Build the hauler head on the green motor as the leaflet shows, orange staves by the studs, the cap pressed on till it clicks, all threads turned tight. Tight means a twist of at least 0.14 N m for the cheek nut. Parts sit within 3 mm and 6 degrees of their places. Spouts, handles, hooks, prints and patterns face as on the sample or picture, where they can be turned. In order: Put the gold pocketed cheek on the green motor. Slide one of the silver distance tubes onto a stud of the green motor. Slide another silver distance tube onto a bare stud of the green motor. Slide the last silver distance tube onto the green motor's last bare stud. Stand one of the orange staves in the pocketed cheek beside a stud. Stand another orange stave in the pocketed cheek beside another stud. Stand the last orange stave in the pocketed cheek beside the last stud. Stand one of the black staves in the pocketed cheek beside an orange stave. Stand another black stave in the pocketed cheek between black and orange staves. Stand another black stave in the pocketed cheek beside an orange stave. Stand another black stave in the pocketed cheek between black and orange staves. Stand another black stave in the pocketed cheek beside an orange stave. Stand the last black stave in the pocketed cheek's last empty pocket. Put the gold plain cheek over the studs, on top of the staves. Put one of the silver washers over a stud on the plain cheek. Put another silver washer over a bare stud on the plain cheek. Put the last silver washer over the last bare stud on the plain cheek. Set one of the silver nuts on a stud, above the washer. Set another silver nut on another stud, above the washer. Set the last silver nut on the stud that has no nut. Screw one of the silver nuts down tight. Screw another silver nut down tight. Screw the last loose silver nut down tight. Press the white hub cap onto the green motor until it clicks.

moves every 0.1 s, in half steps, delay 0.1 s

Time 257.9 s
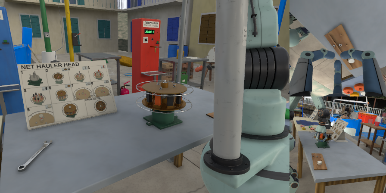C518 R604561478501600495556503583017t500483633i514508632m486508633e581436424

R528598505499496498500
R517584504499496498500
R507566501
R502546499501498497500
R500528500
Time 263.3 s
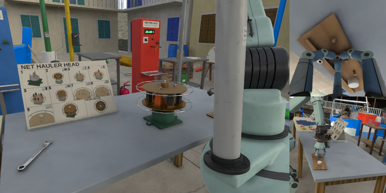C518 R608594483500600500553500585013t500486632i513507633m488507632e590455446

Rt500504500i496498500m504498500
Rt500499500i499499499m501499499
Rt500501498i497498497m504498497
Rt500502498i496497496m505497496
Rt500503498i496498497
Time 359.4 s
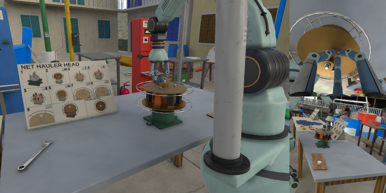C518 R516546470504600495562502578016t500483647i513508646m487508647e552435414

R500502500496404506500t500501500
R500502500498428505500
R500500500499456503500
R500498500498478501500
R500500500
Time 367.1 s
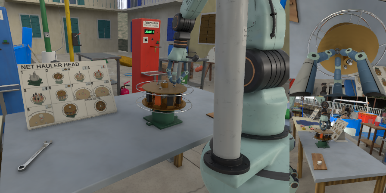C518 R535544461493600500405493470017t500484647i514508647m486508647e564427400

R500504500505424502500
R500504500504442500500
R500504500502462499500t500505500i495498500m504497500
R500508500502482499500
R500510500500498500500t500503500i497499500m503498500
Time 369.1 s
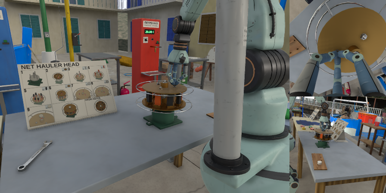C518 R535547462493600500417494556000t500493644i507504645m493504645e564427402

R499504498493610499500t500507496i488493492m512493492
R499504498493610499500m512494493
R499504498491608499500
R499504498491608499500i489493493
R499504498491608499500t500506496m511494493
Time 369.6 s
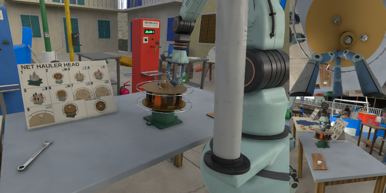C518 R536547462493600500504501600000t500493644i507504645m493504645e564427402

R498504496493608499500
R498504496493608499500t500506497
R499504498491608499500t500507496i488493492m512494492
R497504499491608499500t500508496i487492492m513493492
R497504499493610499500
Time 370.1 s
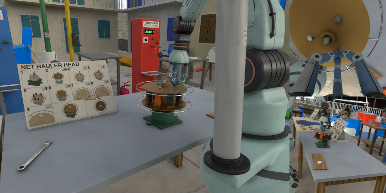C518 R536547462493600499587506549000t500493644i507504645m493504645e564427402

R497504499493608499500
R497506499494608500500i488493492
R497506499494608500500t500507496m512494492
R497506499493606499500t500506497i489493493m512494493
R497504499493598499500i490493494
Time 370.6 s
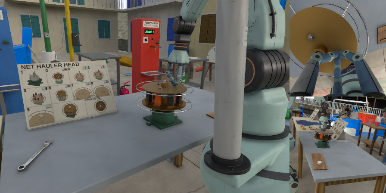C518 R536547461493600500588506452000t500493644i507504645m492504645e564427401

R497504499494582500500i490494494m511494494
R498506501496560500500t500503498i494496496m507496496
R498504501497534499500t500496501i501500500m499501500
R498498501498502501500t500492502i507503502m494504501
R498494501501474502500t500491502i507504502
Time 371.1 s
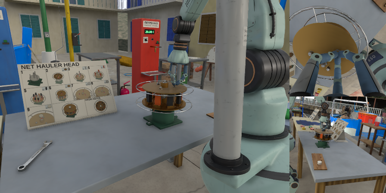C518 R536547461493600500550503413002t500491645i507505645m492504645e564427402

R498494501504446500500i506504502
R500496500504426500500t500498501i503502501
R500498500505410502500
R500500500507402501500
R500500500507398501500
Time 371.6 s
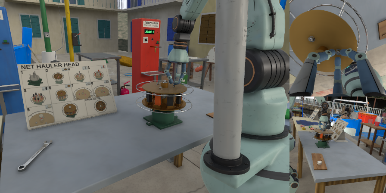C518 R535546461493600499592506461016t500484647i514508647m487508646e564427401

R500500500507396501500
R500500500507396501500
R500500500507396501500
R500500500507396501500
R500500500507398501500
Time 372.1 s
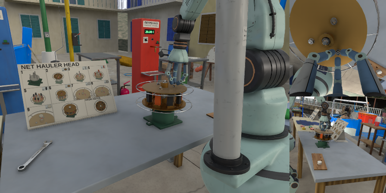C518 R535546461493600499583506555016t500484647i514508647m487508646e564427401

R500500500507400501500
R500500500507396501500
R500500500507398501500
R500500500506398500500
R500502500506398500500
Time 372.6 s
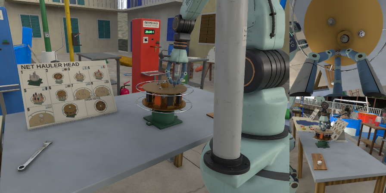C518 R535546461493600500501500600016t500484647i514508647m487508646e564427401

R500502500507398501500
R500500500507398501500
R500498500507398501500
R500500500507398501500
R500500500506396500500
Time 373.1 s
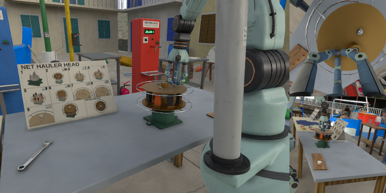C518 R535546461493600500418494557016t500484647i514508647m487508646e564427401

R500500500506396500500
R500500500507398501500
R500500500507398501500
R500500500507400501500
R500502500507406501500
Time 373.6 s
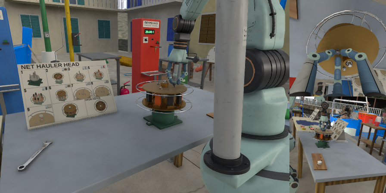C518 R535546461493600500407493463016t500484647i514508647m487508646e564427401

R500504500504414500500t500505500i495497500m504498501
R500508500504434500500
R500510500504456500500m504498500
R502506499502478499500t500506497i492495496m507496496
Rt500501499i499499499m501499499
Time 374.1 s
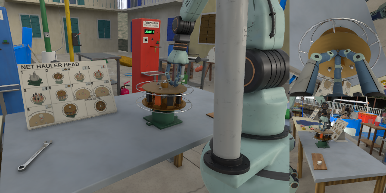C518 R535547462493600500446496416008t500488647i510507647m490506647e564427402

Rt500501500i500498500
hold
R500504500498506501500t500501500i498498499m501500500
R500504500498524501500t500505497i493496496m505497497
R500504500497546499500i493495496m506496497
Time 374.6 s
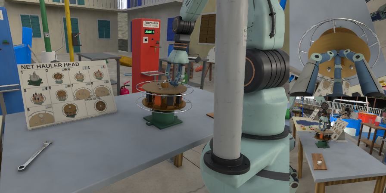C518 R536547462493600499444496417006t500489647i509506647m491505646e564427402

R499504498495572498500i493496496
R500504500493594499500t500503499i494496497
R500504500493604499500t500503499m506496497
R500504500493602499500t500504499i492496496m507496496
R500506500493604499500t500505498i491495495m508495495
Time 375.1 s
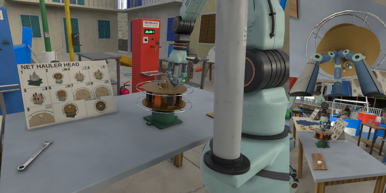C518 R535547461493600500403494479001t500492645i508504646m493505645e564427402

R500506500491604499500t500504498
R500506500492602501500t500502499i493496496m506496497
R500506500493606499500t500501499i495497497m505497497
R499506498493604499500t500501500i496498498m504498498
R499506498493604499500m503498498
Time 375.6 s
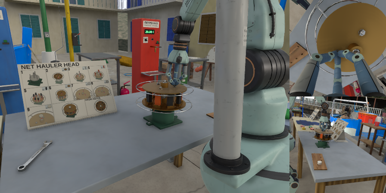C518 R535547462493600500427495568000t500492645i507504646m492504645e564427402

R501506497493604499500t500502499i495497497m505498497
R499506498491606499500
R499506498491604499500t500501499i496497497m504498498
R499506498493604499500t500502499i495497497m505497498
R499504498493606499500t500504498i492496495m508496496
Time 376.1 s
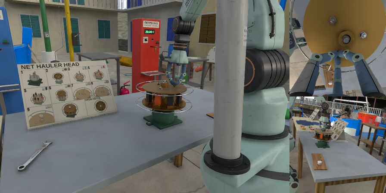C518 R535547462493600499514502599001t500492645i507504645m492504645e564427402

R499504498493604499500t500506497i490494494m510494494
R499506498493604499500
R499506498494604500500
R499504498494606500500
R497504497491604499500
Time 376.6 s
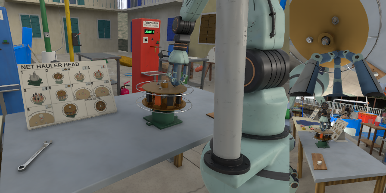C518 R536547462493600500589506544000t500492645i507504645m492504645e564427402

R497506499491604499500i491494495m510495495
R497506499493604499500
R497506499493602499500t500504498i492494495m509496495
R497506499493602499500
R497506499494594500500t500503499i493495496m508496496
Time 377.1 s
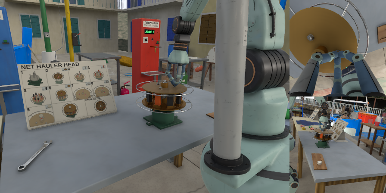C518 R536547462493600500587506451000t500493644i506505645m492504645e564427402

R497506499494582500500i494495496m507497496
R498506501496560500500t500500499i497497498m504498498
R498504501497534499500t500495501i503501500m498502500
R498498501500504500500t500491502i507503501m494504501
R498494501500474500500i507503502
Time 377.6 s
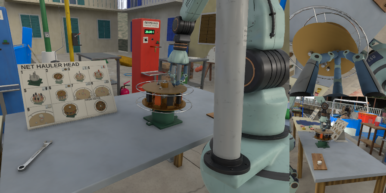C518 R536547461493600500550503414003t500491645i508505645m492504645e564427402

R500494500503446501500i506503502
R500496500505426502500i503501501
R500498500507410501500i501500500
R500500500507402501500
R500500500507396501500
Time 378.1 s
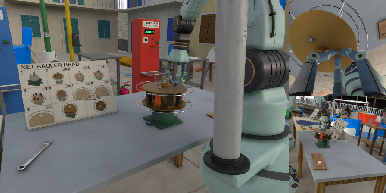C518 R535546461493600499592506461016t500484646i514508647m487508646e564427401

R500500500507398501500
R500500500507396501500
R500500500507398501500
R500500500507398501500
R500500500507396501500
